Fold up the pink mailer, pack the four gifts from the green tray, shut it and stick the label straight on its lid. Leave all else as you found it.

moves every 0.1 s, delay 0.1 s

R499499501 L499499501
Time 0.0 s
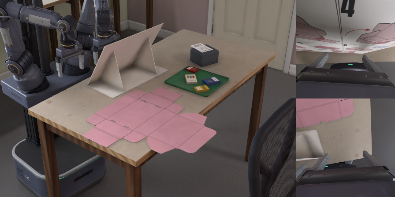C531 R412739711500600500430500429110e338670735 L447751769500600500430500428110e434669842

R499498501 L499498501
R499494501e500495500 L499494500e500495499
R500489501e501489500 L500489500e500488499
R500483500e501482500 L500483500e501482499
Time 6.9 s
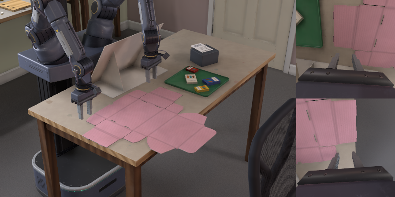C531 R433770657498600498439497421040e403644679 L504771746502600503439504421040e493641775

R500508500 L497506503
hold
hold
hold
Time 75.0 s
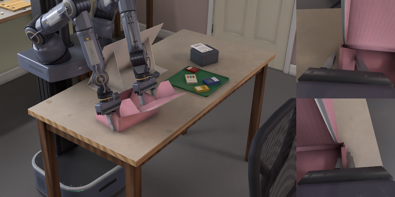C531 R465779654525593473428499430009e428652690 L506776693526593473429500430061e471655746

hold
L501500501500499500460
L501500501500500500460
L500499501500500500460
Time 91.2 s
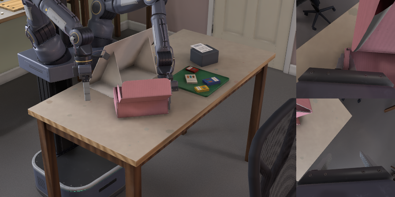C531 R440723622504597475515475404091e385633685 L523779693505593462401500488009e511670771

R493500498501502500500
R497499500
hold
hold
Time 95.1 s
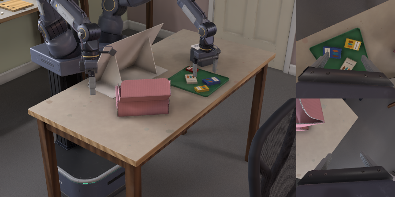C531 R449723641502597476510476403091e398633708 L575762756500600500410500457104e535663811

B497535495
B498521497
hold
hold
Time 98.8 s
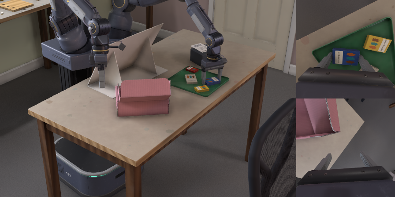C531 R454723651502597476508476403091e404633716 L583780764500600500409500459080e544675814

L499499500500500500497
L499499501
hold
hold
hold
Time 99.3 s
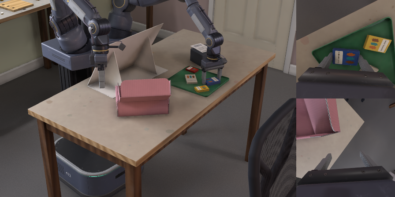C531 R454723651502597476508476403091e404633716 L583780764500600500409500459079e544675814

L496475497500501500500
L490452492500502500500
L478445481499504499500
L465459473500506500500
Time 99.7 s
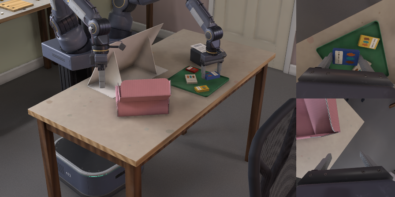C531 R454723651502597476508476403091e404633716 L576764759500600500407500462079e540664815

L456473465500507500500
L454484462500506500500
L452489461500506500500e486495477
L452490461500506500500
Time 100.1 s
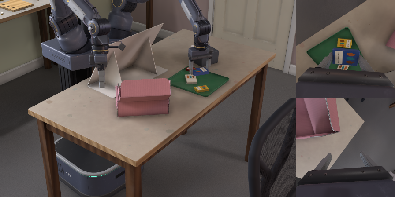C531 R454723650502597476508476403091e404633716 L557757743500600500404500471079e533658807

L451491461500507500500
L451493460500507500500
L452495460500506501500
L450497459500506501500
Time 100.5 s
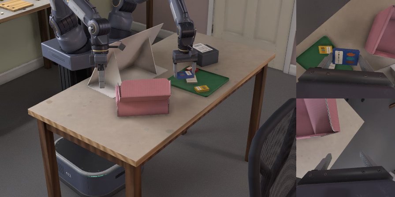C531 R454723650502597476508476403091e404633716 L540755729500600500402500479079e525657796

L451499459500507500500
L451500459499507500500
L452501459499505500500
L456502460500503500500
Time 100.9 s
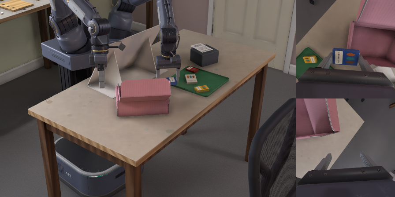C531 R454723650502597476508476403091e404633716 L519755711500600500401500488079e514662782

L462502464
L470502472
L481501483499500500500
L491500492
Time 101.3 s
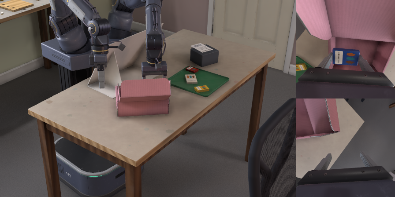C531 R454723650502597476508476403091e404633716 L506756699500600501401500489079e504669772

hold
hold
hold
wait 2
L501499503
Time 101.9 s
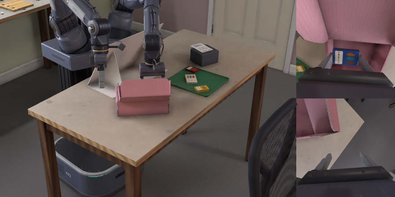C531 R454723650502597476508476403091e404633716 L506756698500600500401500489079e504669772

hold
hold
hold
L500518501
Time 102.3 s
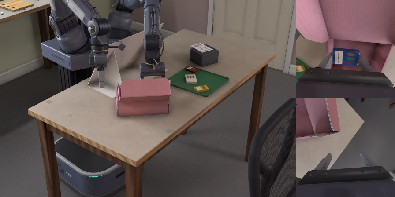C531 R454723650502597476508476403091e404633716 L506756699500600500401500489079e504669772

L499537501e503525493
L499547502
L500540501
L500532502
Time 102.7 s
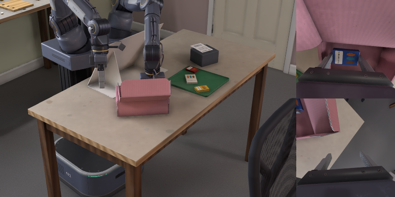C531 R454723650502597476508476403091e404633716 L506772698500600500401500489079e505679769

L500524502
L500514501
L500508501500500500511
hold
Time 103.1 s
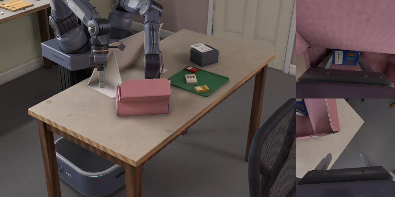C531 R454723650502597476508476403091e404633716 L506780699500600500401500489079e504684768

L500500502
hold
hold
hold
L500472501
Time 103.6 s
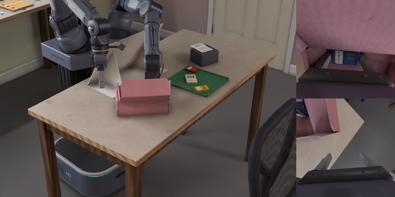C531 R454723650502597476508476403091e404633716 L506780699500600500401500489090e504684768

L500446502499499500500
L503433504499493500500
L509442511500485500500
L520460521501474500500
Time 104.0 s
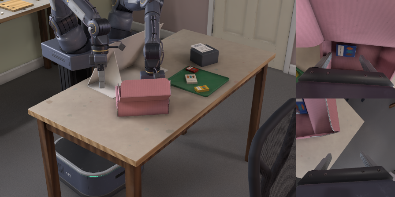C531 R454723650502597476508476403091e404633716 L507760700500600499402500483090e505668773

L530480532501467500497
L538495538500463500500e522480526
L540501537500463500500
L542503536500463500500
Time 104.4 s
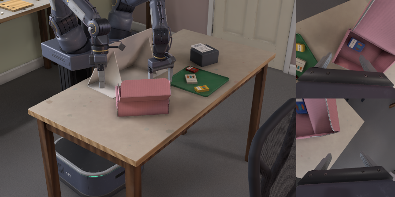C531 R454723650502597476508476403091e404634716 L520753712500600500420500440089e513659783

L543502533500464500497
L544501532500463500500
L545501532500463500497
L544503531500463500500
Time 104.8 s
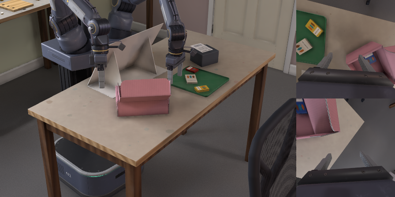C531 R454723650502597476508476403091e404634716 L538754725500600500462500407081e519655791

L544506530500464500497
L544510531500463500500
L543512530500465500497
L539513527500476500500
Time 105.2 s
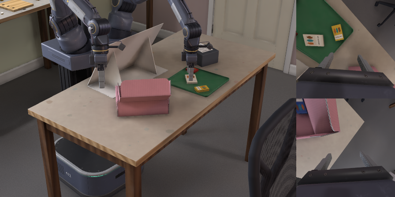C531 R454723650502597476508476403091e404633716 L556757737500600500513500401075e525657795

L533512523500488500497
L521508515
L510504509500499499497
hold
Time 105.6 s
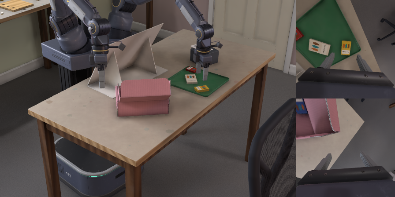C531 R454723650502597476508476403091e404633717 L568762744499600500530500405069e529661798

L500499502500501500497
hold
L500500501500500500497
hold
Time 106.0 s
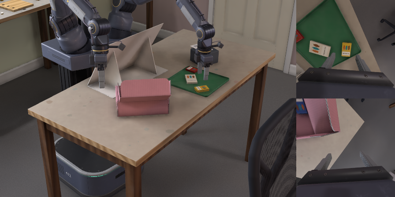C531 R454723650502597476508476403091e404633717 L569762745500600500529500404063e529661798

hold
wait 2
L499499500
L498499500500500500497
hold
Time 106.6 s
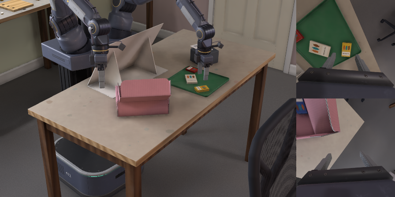C531 R454723650502597476508476403091e404633716 L568762745500600500530500405063e529661798

hold
hold
L500499501
hold
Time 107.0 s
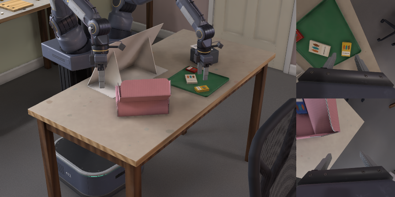C531 R454723650502597476508476403091e404633716 L568762745500600501530501405060e529661798

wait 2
L500517501499500500503
L500533500
L500538500500500500500e509527493
L500530500
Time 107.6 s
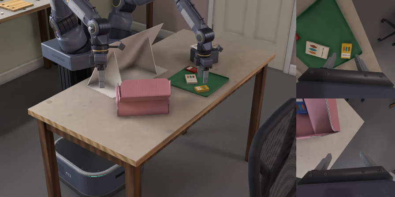C531 R454723650502597476508476403091e404633716 L568771744500600500530500405060e531667796

L500522501
L499515501
L499508501
hold
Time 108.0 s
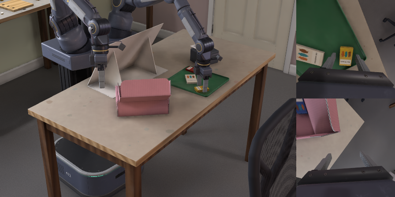C531 R454723650502597476508476403091e404633716 L568780744500600500530500405063e532672794

hold
L500499501500500500497
hold
hold
hold
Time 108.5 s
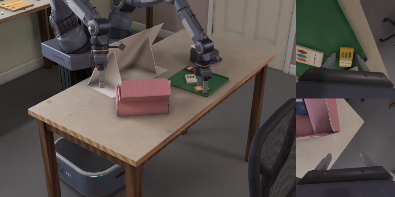C531 R454723650502597476508476403091e404633716 L569780744500600500530500405060e532673794

L499499501500500500497
hold
L499499501500500500497
hold
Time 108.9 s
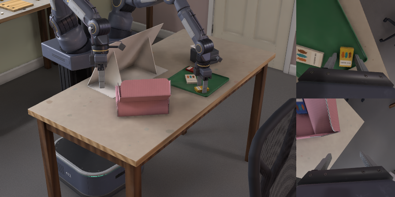C531 R454723650502597476508476403091e404633716 L568780744500600500530501405054e532673794

L500499501500500500497
hold
L500499501499500500497
hold
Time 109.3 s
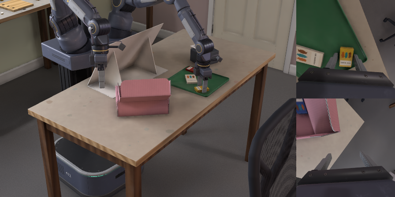C531 R454723650502597476508476403091e404633716 L569780744500600500530500405048e532672794

L499499501500500500497
hold
L499500500500500500497
L500499501
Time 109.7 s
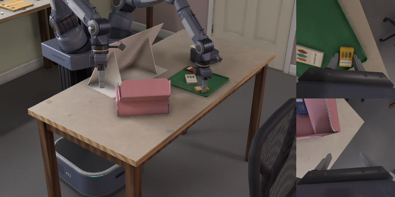C531 R454723650502597476508476403091e404633716 L568780744500600500530500405042e532672794

L500499501500500500497
hold
L499499501500500500497
L499499501
hold
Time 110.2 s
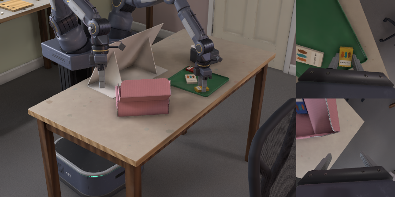C531 R454723650502597476508476403091e404633716 L568780744500600500530500405039e532672794

hold
L496475498
L490452494500501500500
L477444485499503499500
L464457479500504500500
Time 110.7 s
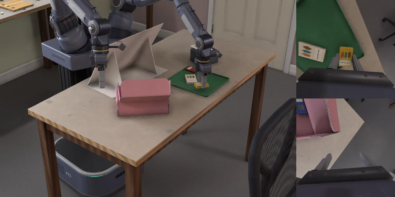C531 R454723650502597476508476403091e404633716 L566768742500600500529500404039e528662796

L455471472500504500500
L450480468500504500500
L447486466500504500500
L446490466500504500500
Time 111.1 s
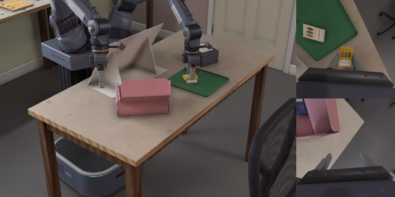C531 R454723650502597476508476403091e404633716 L547757730500600500523500403039e517655790

L447494467500504500500e477502479
L447497468500504501500
L446499470500504501500
L444500470500504500500
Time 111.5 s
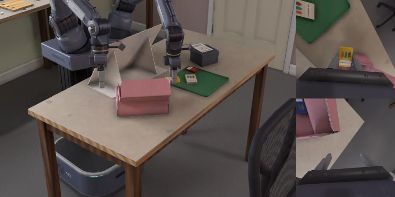C531 R454723650502597476508476403091e404633716 L525755717500600500518500402039e507655781

L443501473500504500500
L443501474499504500500
L445501475499503500500
L444501475
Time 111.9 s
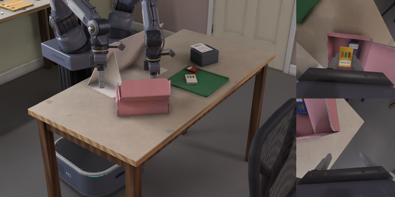C531 R454723650502597476508476403091e404633716 L501755705500600500512500401039e494658773

L451501479500501500500
L461501483
L477500490
L488500496
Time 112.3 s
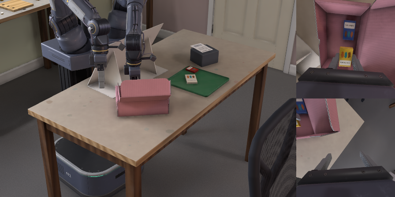C531 R454723650502597476508476403091e404633716 L483756697500600500511500401039e483663767

L497499500
L499499501
hold
hold
L500518501
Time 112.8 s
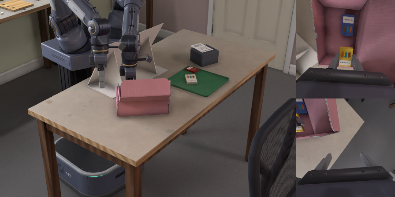C531 R454723650502597476508476403091e404633716 L481756696500600500511500401039e483664767

L500537500500499500500
L500547501
L500541501
L501532502
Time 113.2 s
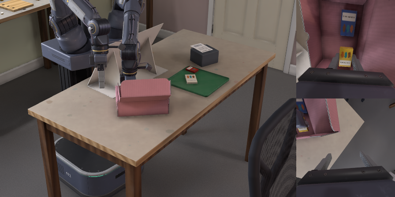C531 R454723650502597476508476403091e404633716 L481771696500600501512501401039e482674763

L501522501
L500514501
L500508501499500500511
hold
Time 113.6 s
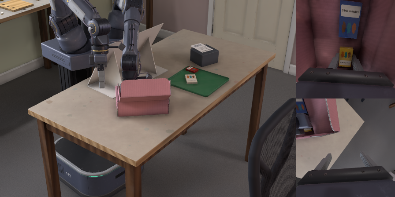C531 R454723650502597476508476403091e404633716 L481780695500600500512500401039e482679762

L500501502
hold
hold
hold
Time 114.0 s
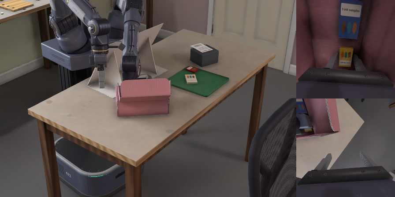C531 R454723650502597476508476403091e404633716 L481780696500600500512500401050e482679762

L500471501e505484505
L501444502
L508432505500500500500
L517439511
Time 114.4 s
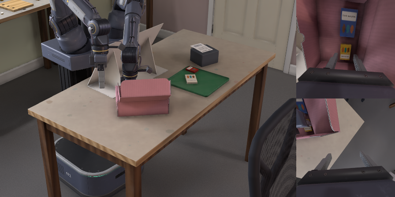C531 R454723650502597476508476403091e404633716 L482763696500600500512500401050e484667766

L536459518
L551482526500501500540
L561496531500501500540
L561501532500502500540
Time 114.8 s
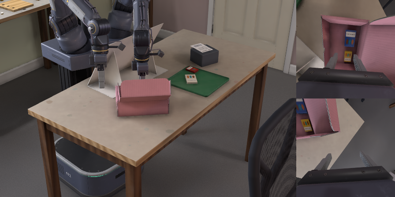C531 R454723650502597476508476403091e404633716 L501752705500600500511500401050e495656775

L558503534500502500540
L557503540500501500540
L550502547500501500540
L544501553501501500529e529485533
